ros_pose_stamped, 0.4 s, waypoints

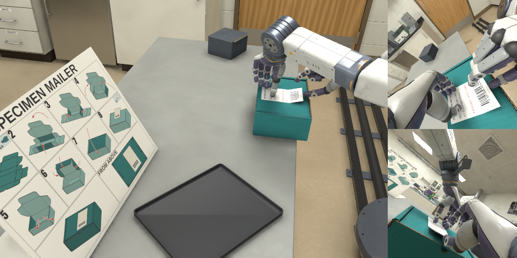R 539 48 887, 80 -12 -59, 59 -8 80, 20, tips 15 21 124, 15 70 125, 7 43 74, -10 40 66, -21 39 59. L 622 38 868, 0 -1 -100, -8 100 -1, 31, tips 16 -24 124, 21 -71 125, 4 -70 125, -13 -72 122, -28 -74 109. Base. Camera 715 996 1374, 11 -81 -57, -99 -14 0
right_pose: {position: {x: 0.5388, y: 0.0485, z: 0.8874}, orientation: {x: 0.674, y: 0.585, z: 0.291, w: 0.344}}
right_gripper: {position: 0.0205}
right_thumb: {thumb_x: 0.0155, thumb_y: 0.0210, thumb_z: 0.1239}
right_index: {index_x: 0.0152, index_y: 0.0696, index_z: 0.1253}
right_middle: {middle_x: 0.0066, middle_y: 0.0432, middle_z: 0.0740}
right_ring: {ring_x: -0.0097, ring_y: 0.0398, ring_z: 0.0659}
right_little: {little_x: -0.0211, little_y: 0.0391, little_z: 0.0594}
left_pose: {position: {x: 0.6222, y: 0.0381, z: 0.8676}, orientation: {x: -0.040, y: 0.999, z: -0.003, w: 0.002}}
left_gripper: {position: 0.0308}
left_thumb: {thumb_x: 0.0163, thumb_y: -0.0243, thumb_z: 0.1242}
left_index: {index_x: 0.0212, index_y: -0.0706, index_z: 0.1252}
left_middle: {middle_x: 0.0042, middle_y: -0.0696, middle_z: 0.1250}
left_ring: {ring_x: -0.0127, ring_y: -0.0718, ring_z: 0.1219}
left_little: {little_x: -0.0280, little_y: -0.0741, little_z: 0.1093}
base: {forward: 0.0000, left: 0.0000, turn_left: 0.000}

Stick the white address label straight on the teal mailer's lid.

right_pose: {position: {x: 0.4978, y: -0.0032, z: 0.9076}, orientation: {x: 0.653, y: 0.632, z: 0.287, w: 0.303}}
right_gripper: {position: 0.0248}
right_thumb: {thumb_x: 0.0150, thumb_y: 0.0185, thumb_z: 0.1241}
right_index: {index_x: 0.0148, index_y: 0.0754, index_z: 0.1256}
right_ring: {ring_x: -0.0098, ring_y: 0.0398, ring_z: 0.0658}
right_little: {little_x: -0.0208, little_y: 0.0391, little_z: 0.0594}
left_pose: {position: {x: 0.6196, y: 0.0403, z: 0.8757}, orientation: {x: -0.040, y: 0.999, z: -0.001, w: 0.000}}
left_gripper: {position: 0.0346}
left_thumb: {thumb_x: 0.0125, thumb_y: -0.0224, thumb_z: 0.1241}
left_index: {index_x: 0.0212, index_y: -0.0711, index_z: 0.1255}
left_middle: {middle_x: 0.0042, middle_y: -0.0737, middle_z: 0.1269}
left_little: {little_x: -0.0279, little_y: -0.0739, little_z: 0.1093}
base: {forward: 0.0001, left: 0.0000, turn_left: 0.000}
